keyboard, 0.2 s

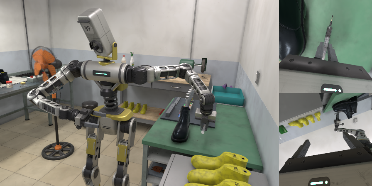R -194 477 1069, 98 10 -17, 17 -10 98, 110. L 397 537 1142, 11 95 29, 93 1 -38, 16. Base. Camera 624, 1 28 96, 100 -4 0

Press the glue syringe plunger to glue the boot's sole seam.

L> d18 f10 s5 q8 x6
